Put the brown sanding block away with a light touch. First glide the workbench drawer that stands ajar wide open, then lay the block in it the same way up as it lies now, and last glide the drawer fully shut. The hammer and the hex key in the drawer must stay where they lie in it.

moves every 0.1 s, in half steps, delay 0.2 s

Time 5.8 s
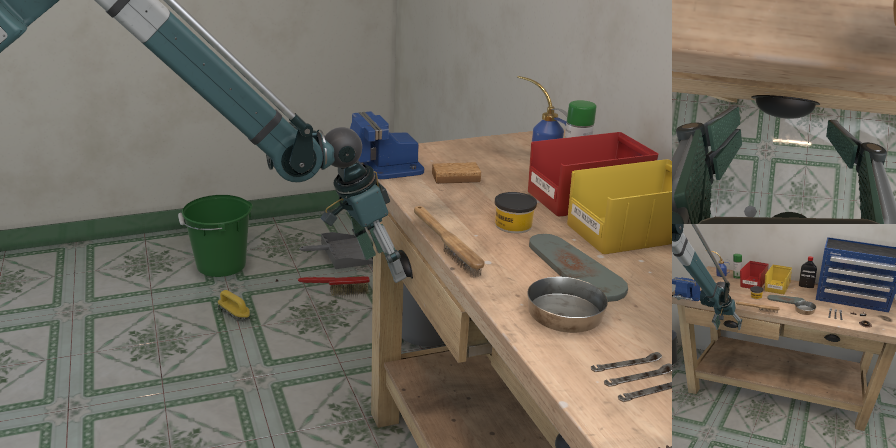C527 R525722641533594509533497406124e387550604

hold
R501502501
R500500500501500499460
R500500500500500500460
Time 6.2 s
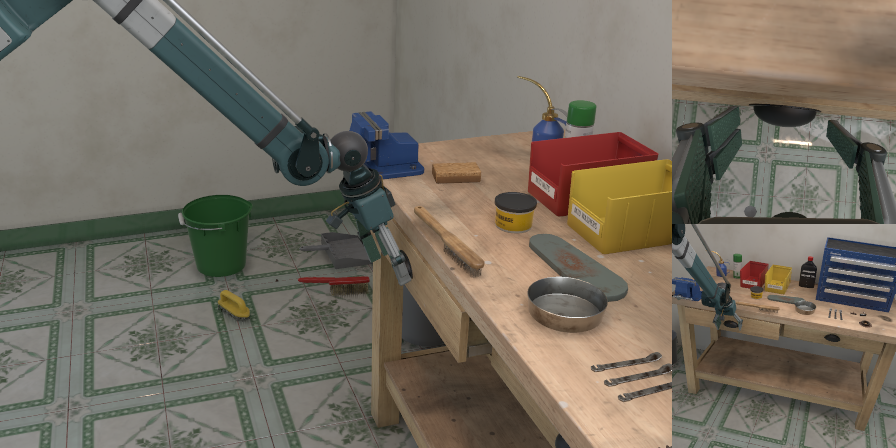C527 R527724641533594509533497406124e389552604

R500500500500500500460
hold
hold
R500500500500500500463
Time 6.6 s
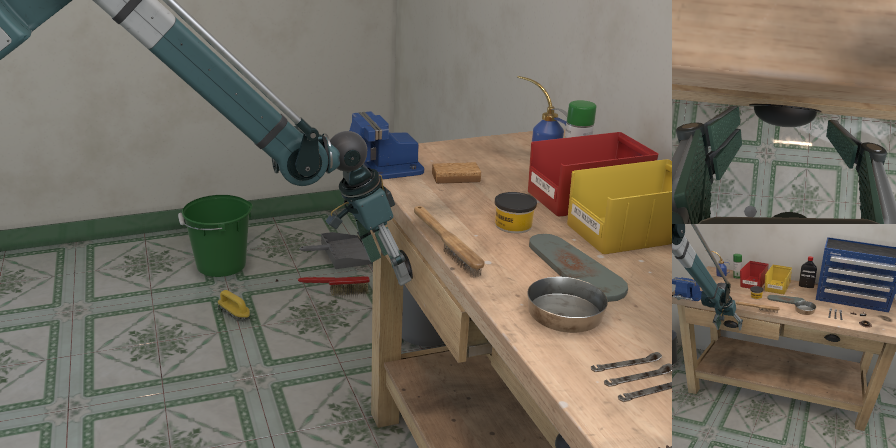C527 R527724641533594509533497406112e389552604

hold
hold
R497500500
R493500499
R487500496
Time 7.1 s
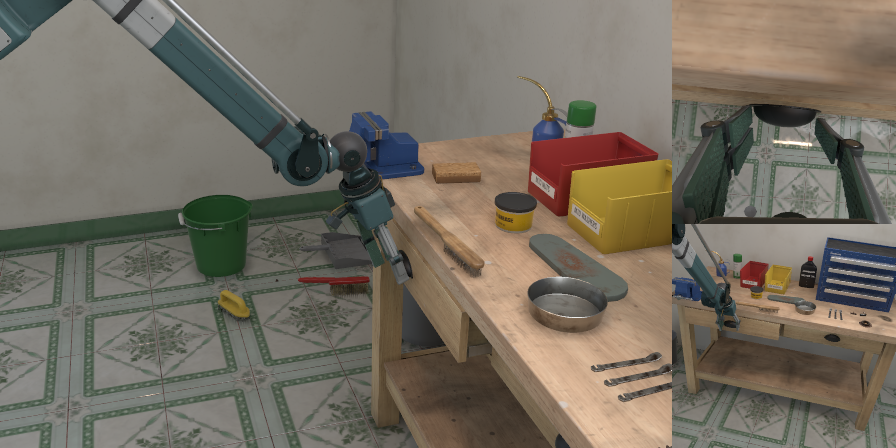C527 R527724641533594509533497406092e389551604

R473500494
R456500489
R438500485
R427500480
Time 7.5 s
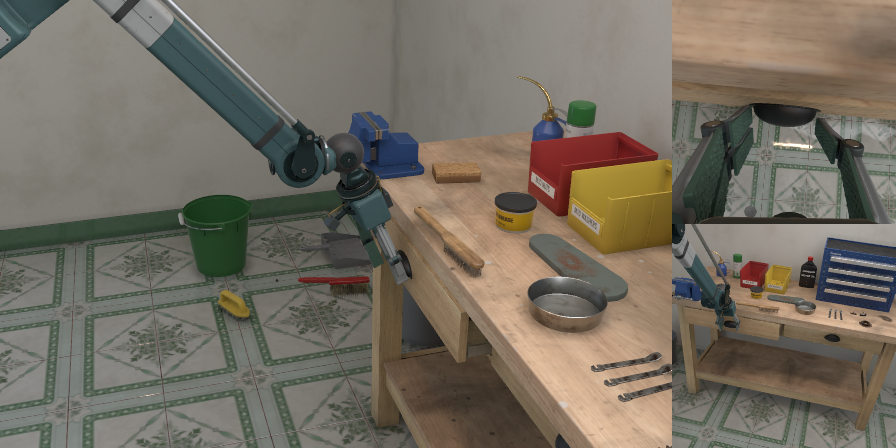C527 R525724640535593510533497406092e387549604

R415500477
R410500475
R405500474
R405500474
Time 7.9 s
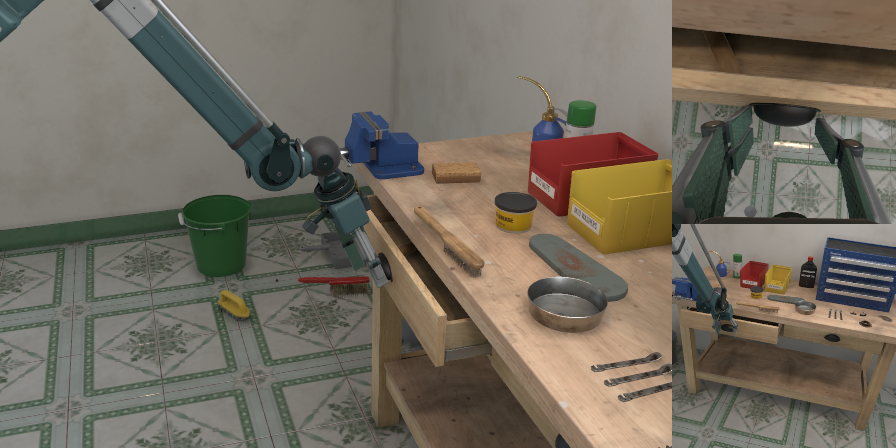C527 R511724637536593510533498406092e382541602

R404500475
R404500475
R405500474
R405500474
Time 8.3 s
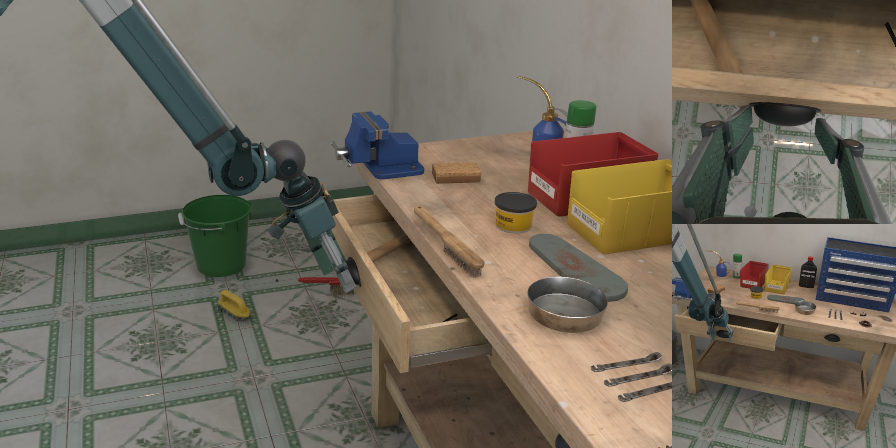C527 R493724632536593510533498406092e375534600

R405500474
R404500475
R404500475
R407500475
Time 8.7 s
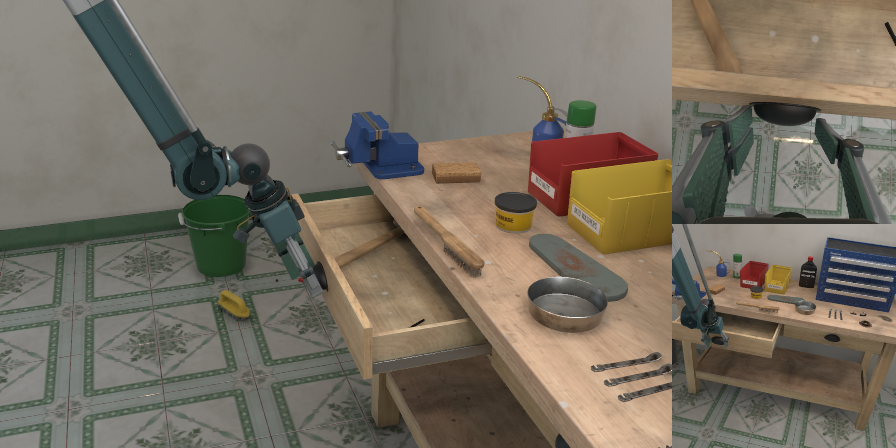C527 R475724627536593510533498406092e370527599

R413500477
R420500478
R433500482
R445500486
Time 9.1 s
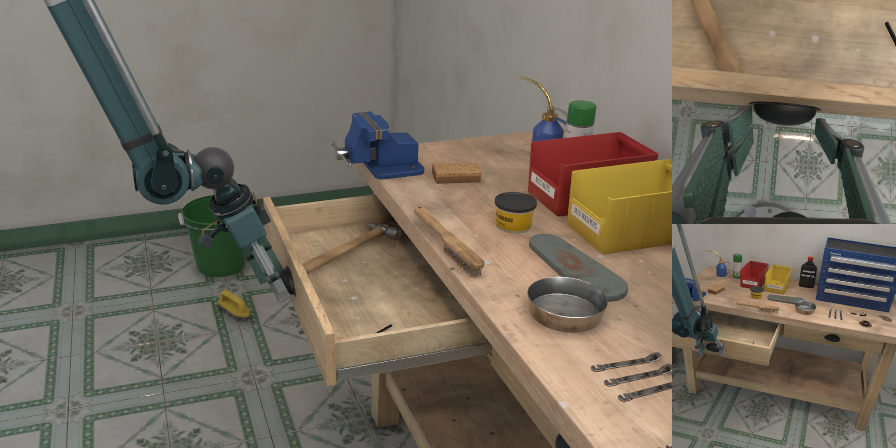C527 R457724622536593510533498406092e365523597

R461500489
R470500492
hold
hold
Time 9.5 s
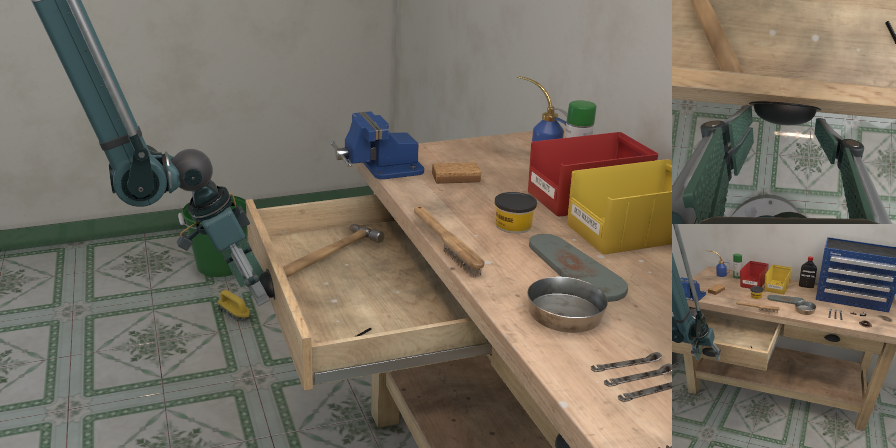C527 R450724620535593510533498406092e363521597

hold
R487500496497498503526
hold
hold
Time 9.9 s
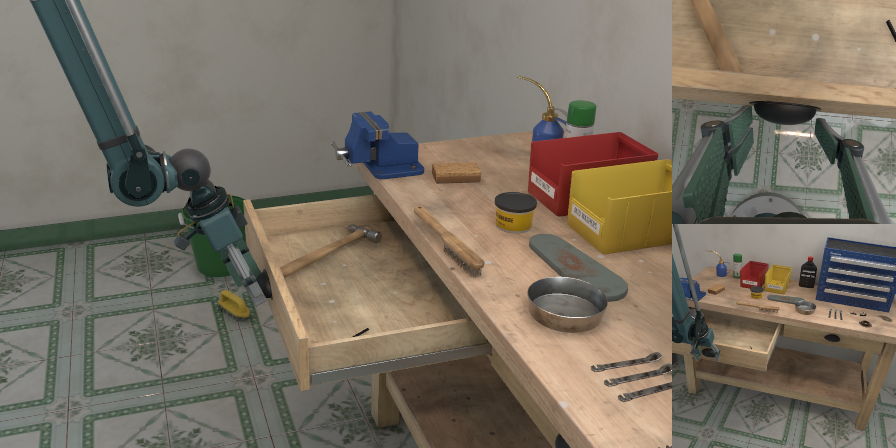C527 R450724620534593510533498406092e363521597

hold
R496500499
hold
R500498500
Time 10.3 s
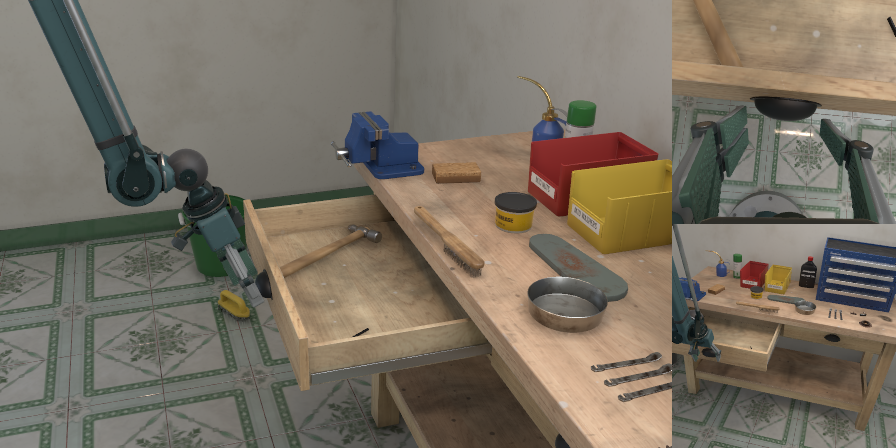C527 R448724619534594510534498406118e363521597

R499488499
R499476499500502500500
R496454499
R496430499500502500500
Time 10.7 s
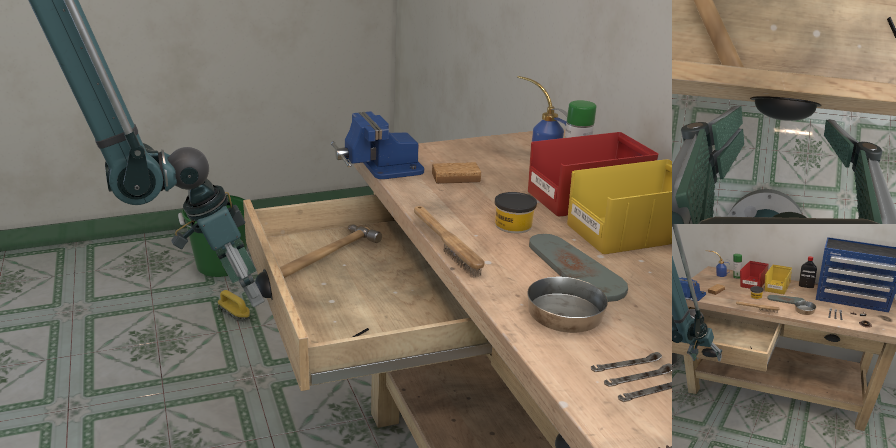C527 R448722619533594509534497406118e361519596

R497410500500502500500
R506400503500504500500
R522400509501506499500
R545408516503506497500
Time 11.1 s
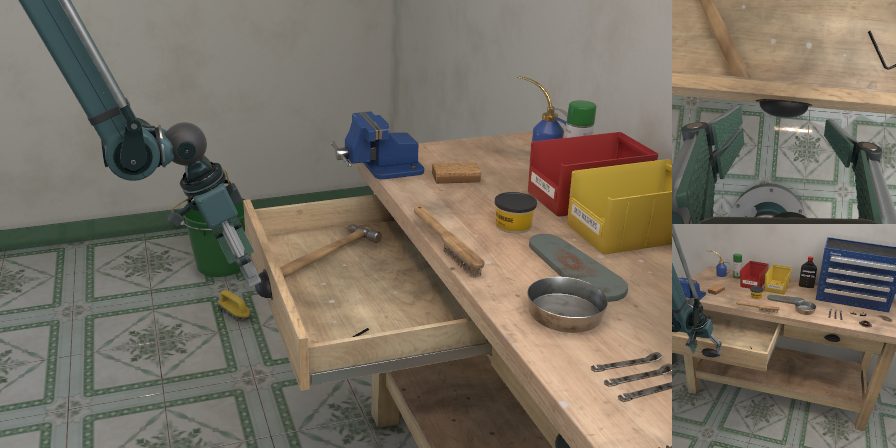C527 R448705619532594508532497405118e344506592

R569428525501506496500
R585444528500506497500
R597462533500506497500
R601472535503506497500
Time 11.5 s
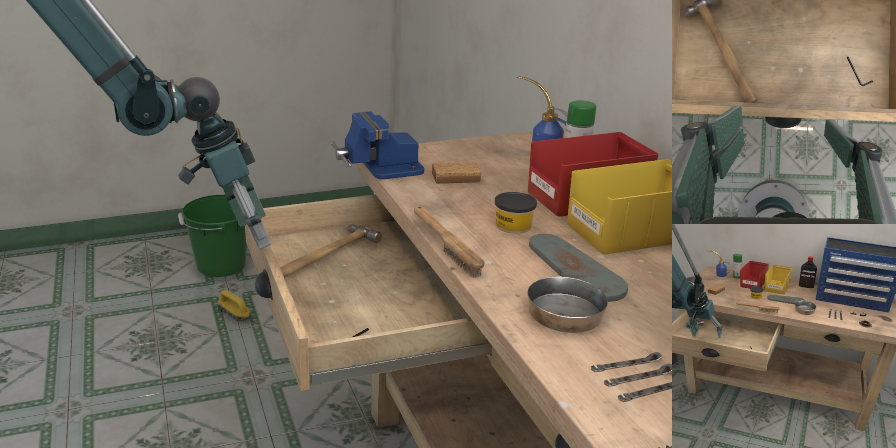C527 R458686623531595507527498404118e337502591

R602478536504506496500
R604480535501506496500
R604480535501506496500
R604480535501506496500
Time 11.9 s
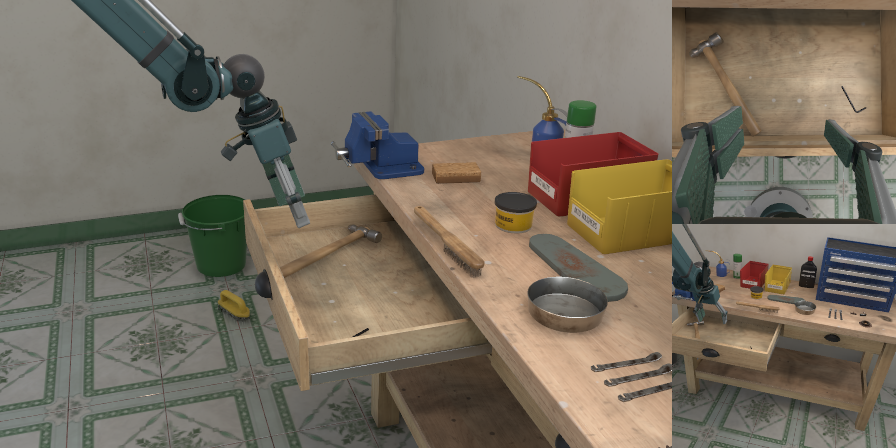C527 R480680631530595506523499403118e346508595

R604478535501506496500
R605480536501506496500
R604480535503506494500
R604480537503506494500
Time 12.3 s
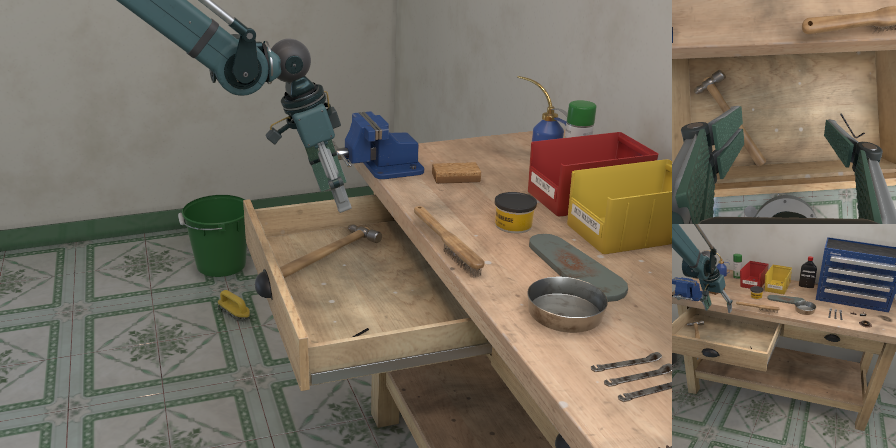C527 R502675638530595504518498402118e357516599

R601482543501504496500
R599484549501504496500
R595486556503506494500
R591490563503506494497
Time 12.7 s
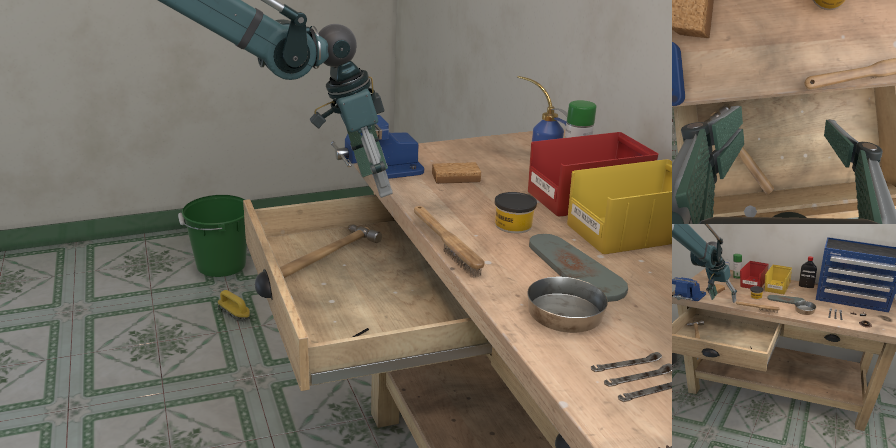C527 R524671647529596503514499401118e369528604

R584496571503506494500
R578498578503504494495
R569502587501504496500
R564506590501504496496
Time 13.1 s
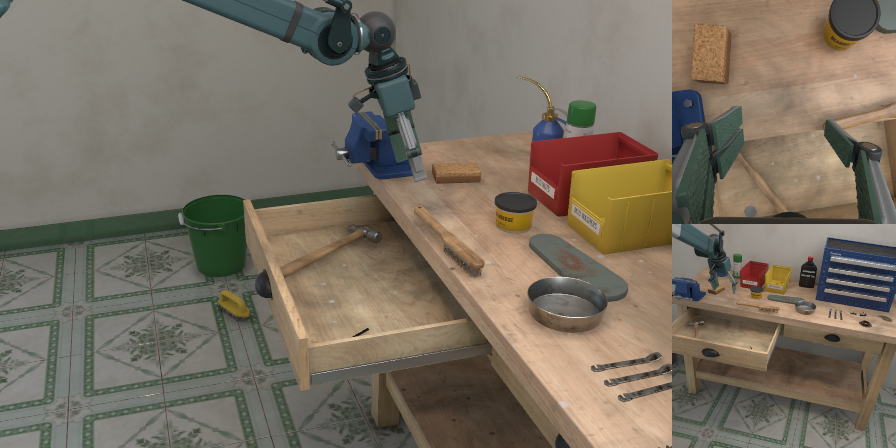C527 R543668661529596502509499400118e380543612

R559508596503504494500
R552510598
R544510588503502494500
R539510573503502494500
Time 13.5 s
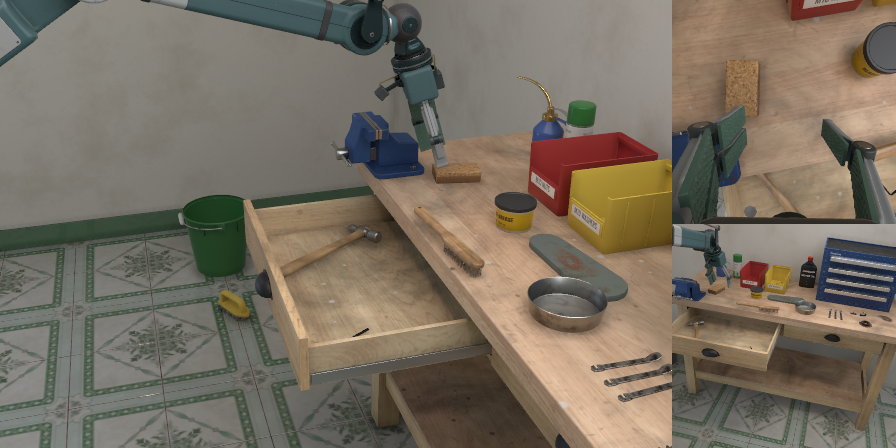C527 R556669681528596501506499400111e390564623

R528508552503502494500
R519506533
R509502517
hold
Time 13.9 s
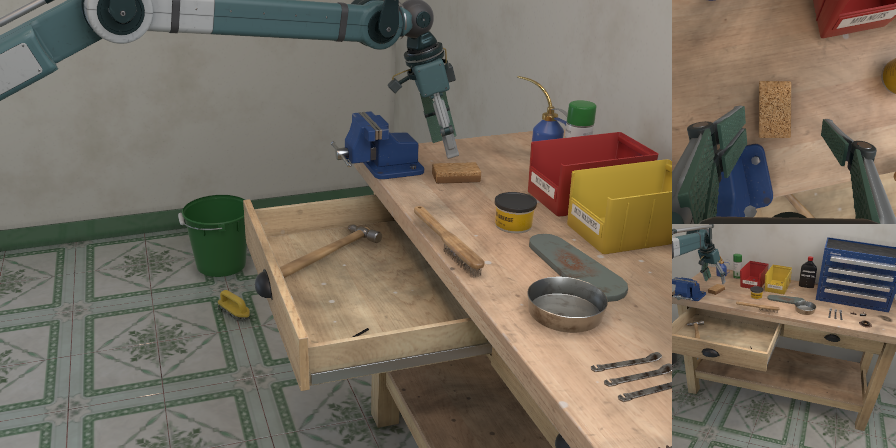C527 R563670695529596500504499400111e395579629

hold
R500502500
hold
hold
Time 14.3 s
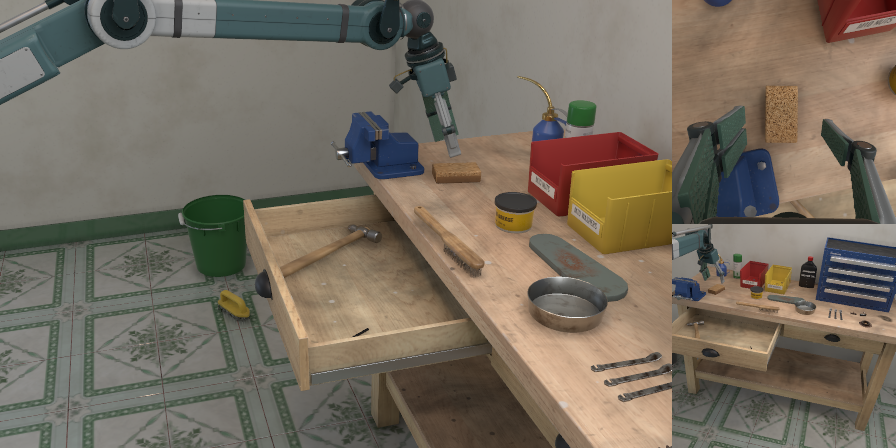C527 R564670696531595501504500400111e394579629

R501508501
R506518503
R512532505500498500497
R514540505500498500497
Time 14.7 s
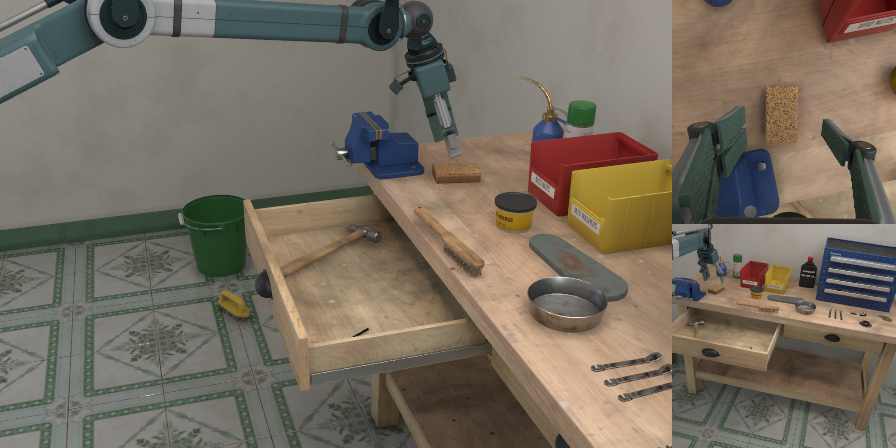C527 R564672696531595501504500400111e395580629

R514542505
R513538504
R511534502
R510532501
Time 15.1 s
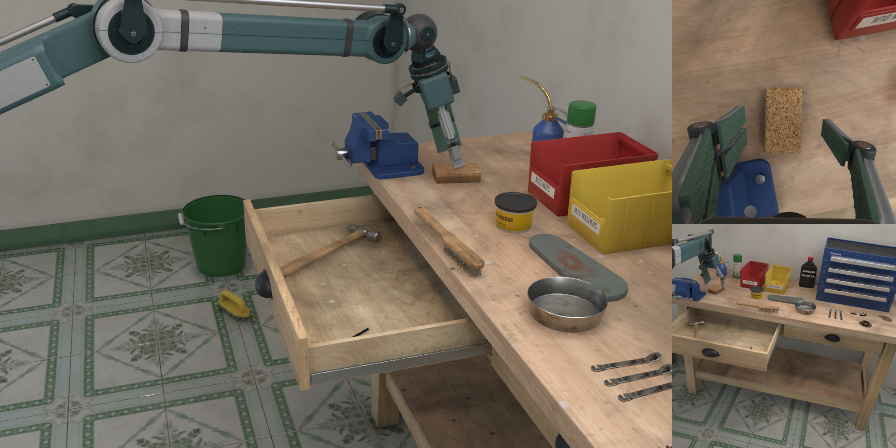C527 R567680697531595501505500400109e398589630

R507522501
R506514500
R503506500
hold
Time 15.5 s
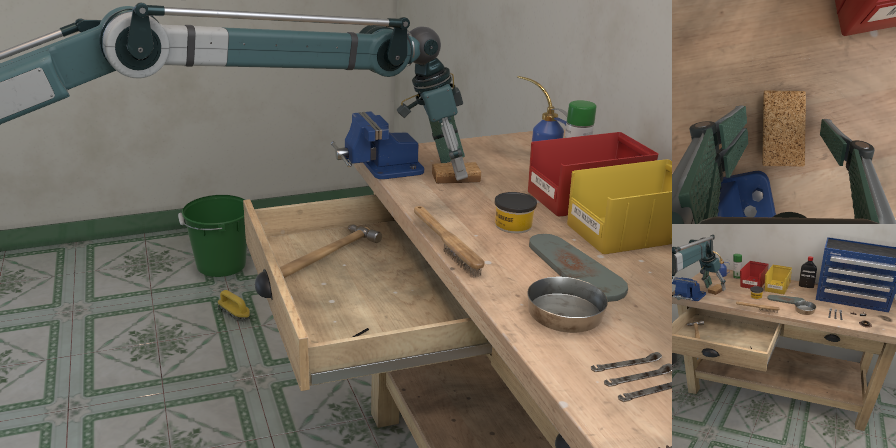C527 R569686698531595501505500400108e399595631

R500500500500500500460
R499500499500500500460
R500500500500500500460
hold
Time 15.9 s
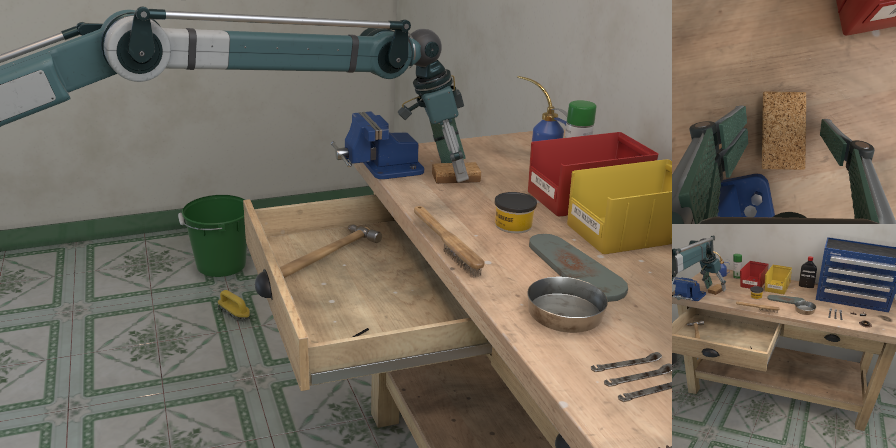C527 R569687698531595501505500400108e399595631

R500500500500500500460
R500500500500500500479
R500500500
hold
